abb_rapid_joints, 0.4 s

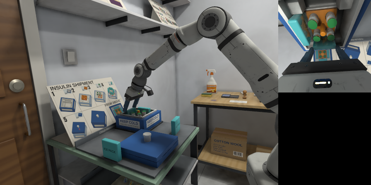R joints 21 31 89 5 34 -11, 695 -231 102, 43 -11 -90, 25 97 0, 75. Torso joints 401. Camera 331 578 333, 35 -92 -17, -94 -34 -7
MoveAbsJ [21.0,31.0,89.2,5.5,33.7,-10.5], vmax, fine, tool0;
g_MoveTo 75.4;
Set_torso [401.0];

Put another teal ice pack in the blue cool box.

MoveAbsJ [21.0,31.1,89.3,6.0,33.9,-10.8], vmax, fine, tool0;
g_MoveTo 90.8;
